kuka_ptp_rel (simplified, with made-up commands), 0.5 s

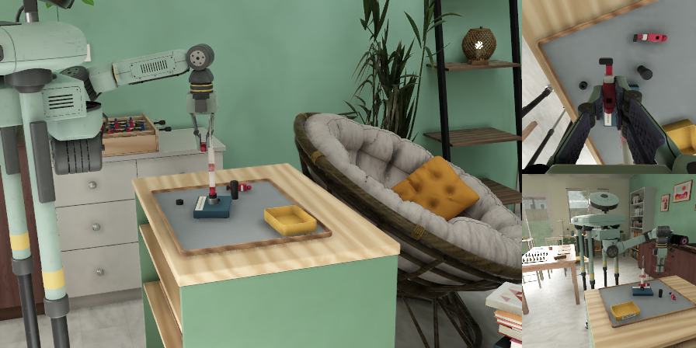R joints -76 104 72 112 70 101 -96, 633 124 169, -1 0 -100, 83 -56 0, 14. Torso joints 619. Base. Camera -270 -1560 615, 52 81 -27, 83 -55 -2

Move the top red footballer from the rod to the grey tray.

PTP_REL {A1 -1.07, A2 -8.22, A3 11.26, A4 5.09, A5 11.90, A6 -7.38, A7 -0.64}
GRIP(9.9)
